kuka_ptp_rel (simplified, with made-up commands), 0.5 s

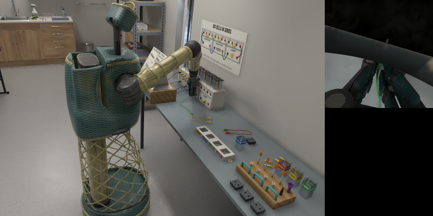R joints 114 -15 41 73 -45 -50 62, 774 262 52, 6 1 -100, -1 -100 -1, 12. Torso joints 629. Base. Camera -294 -1486 957, 36 81 -46, 92 -38 5

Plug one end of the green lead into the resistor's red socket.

PTP_REL {A1 0.32, A2 -0.03, A3 -0.16, A4 0.49, A5 0.17, A6 0.37, A7 0.14}
GRIP(0.2)
